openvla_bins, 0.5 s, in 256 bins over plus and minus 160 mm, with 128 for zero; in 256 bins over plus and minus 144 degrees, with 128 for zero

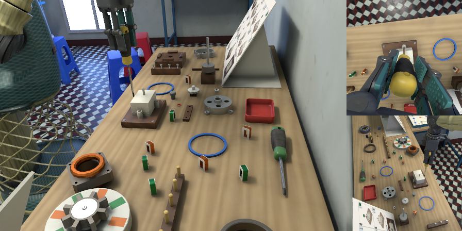R -134 -197 758, 10 86 50, 56 -46 69, 31. Camera 423, -8 -86 -51

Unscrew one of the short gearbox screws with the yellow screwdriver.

131 127 128 133 175 156 48
